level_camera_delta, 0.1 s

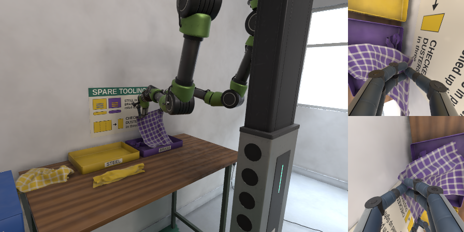R -77 257 1430, -41 87 27, 52 47 -72, 0, tips 0 -6 144, 12 4 146, -12 4 146. L -206 281 1312, -22 87 43, -62 -47 62, 0, tips 0 7 145, 12 -6 147, -12 -4 147. Base. Camera 1344, 1 21 98, 100 -4 0

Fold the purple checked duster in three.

R497497505501500501500t500524486i500481489m500481490 L496498503501500501500t500474484i500520489m500520489 B500500500
